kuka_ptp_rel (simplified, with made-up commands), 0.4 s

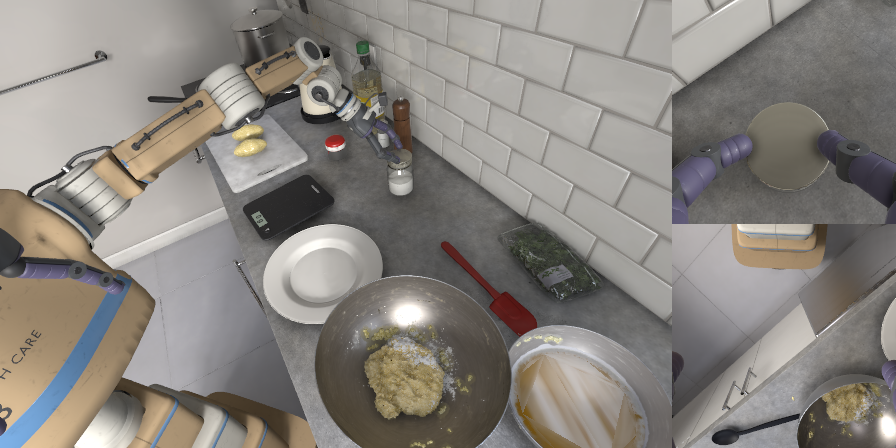R joints 155 -18 -136 56 59 97 -165, 282 34 368, 0 0 -100, 0 100 0, 126, tips 0 -74 146, 0 74 147. L joints 112 44 109 43 72 -4 -83, 449 719 120, 63 8 -77, 12 -99 0, 42, tips 0 30 145, 0 -29 145. Torso joints 515. Camera 640 -10 649, -35 62 -70, 93 32 -17

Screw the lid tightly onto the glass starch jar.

R: PTP_REL {A1 0.31, A2 0.25, A3 -0.30, A4 0.51, A5 0.49, A6 -0.35, A7 0.15}
L: PTP_REL {A1 -1.07, A2 7.65, A3 5.12, A4 -14.89, A5 2.36, A6 6.15, A7 2.17}
L: GRIP(27.0)
